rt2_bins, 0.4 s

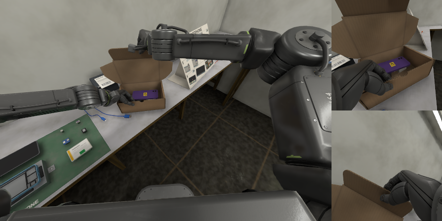R 615 74 272, 49 42 -76, 82 7 57, 2, tips 12 31 105, 18 47 106, 3 45 106, -11 49 102, -23 49 91. L 508 138 69, 1 -54 -84, -100 -2 0, 0, tips 13 -33 104, 19 -44 105, 3 -44 105, -9 -42 102, -23 -43 91. Base. Camera 130 -3 469, 63 -4 -78, -6 -100 0

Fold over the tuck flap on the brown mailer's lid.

0 126 128 125 129 119 128 255 129 142 121 127 120 124 129 124 126 128 122 128 127 123 128 128 128 128 128 128 128 255 128 128 128 128 128 128 128 128 128 128 128 128 128 128 128 128 128 128
